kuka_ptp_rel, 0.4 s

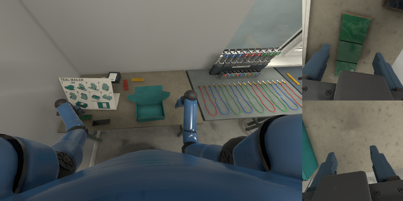R joints 10 3 109 2 -101 -11, 483 -276 118, 19 0 -98, 3 -100 0, 64. L joints 42 32 53 0 -86 -128, 480 574 39, 0 -1 -100, -100 -7 0, 84. Torso joints 727. Base. Camera 99 -4 858, 53 -4 -85, -7 -100 0

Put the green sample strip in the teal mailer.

R: PTP_REL {A1 -0.11, A2 -0.04, A3 0.09, A4 -0.06, A5 -0.04, A6 0.09}
L: PTP_REL {A1 0.43, A2 1.16, A3 -3.30, A4 -0.02, A5 2.29, A6 -1.51}
